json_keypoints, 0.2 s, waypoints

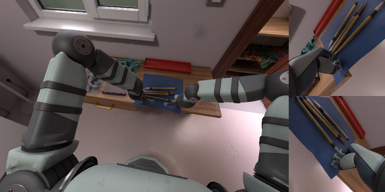R 488 -113 814, -13 0 -99, 99 0 -13, 2, tips 12 32 105, 18 46 106, 3 47 106, -10 47 102. L 493 92 814, -11 0 -99, -99 -1 11, 2, tips 12 -32 104, 18 -46 106, 3 -46 105, -11 -47 102. Base. Head 10 55. Camera 125 12 1407, 56 10 -82, 17 -98 0
{"right": {"points": [503.0, -113.1, 932.9, 477.1, -113.0, 815.2, 498.6, -113.0, 812.5], "thumb": [12.5, 32.4, 104.6], "index": [18.0, 46.3, 105.9], "middle": [3.4, 47.0, 105.5], "ring": [-10.5, 47.2, 101.9]}, "left": {"points": [506.0, 91.5, 932.9, 482.2, 91.4, 814.8, 503.7, 91.6, 812.4], "thumb": [12.2, -32.2, 104.5], "index": [18.0, -46.4, 105.8], "middle": [3.0, -46.5, 105.4], "ring": [-10.8, -47.4, 102.2]}, "base": [0.0, 0.0, 0.000], "head": [0.175, 0.961]}

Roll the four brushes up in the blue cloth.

{"right": {"points": [500.3, -113.9, 931.3, 473.7, -113.9, 813.8, 495.7, -113.9, 810.9], "thumb": [13.1, 32.2, 104.8], "index": [18.0, 46.3, 104.9], "middle": [3.4, 47.0, 105.6], "ring": [-10.5, 47.6, 102.4]}, "left": {"points": [503.0, 91.4, 931.2, 478.5, 91.4, 813.2, 500.7, 91.6, 810.7], "thumb": [12.3, -32.0, 104.5], "index": [18.0, -46.4, 104.8], "middle": [2.8, -46.9, 105.9]}, "base": [-0.2, 0.0, 0.000]}
